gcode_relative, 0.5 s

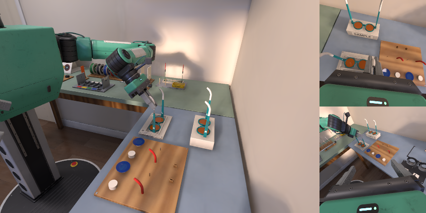R 434 -204 266, 44 73 -53, 84 -55 -5, 110. L 575 193 145, 64 10 -76, 16 -99 0, 6. Base. Camera 839 -321 456, -37 80 -48, 90 43 2

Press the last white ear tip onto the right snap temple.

T2 G91 G1 X0.1 Y0.1 Z-8.0 A0.0 B0.0 C0.0 S0.4
